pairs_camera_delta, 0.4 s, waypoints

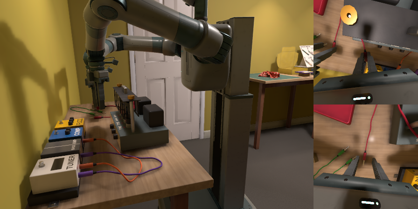R -321 14 1161, 3 96 26, 14 26 -96, 50. L -256 8 990, 3 96 27, 61 20 -77, 12. Base. Camera 377, -3 -96 -26

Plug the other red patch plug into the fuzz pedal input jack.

R: position x=+2 y=+53 z=+19 rotation rx=+0.0 ry=-0.5 rz=-0.2 grip=-23 | L: position x=+0 y=+0 z=+0 grip=-12 | base forward=+0 left=+0 turn_left=+0.0
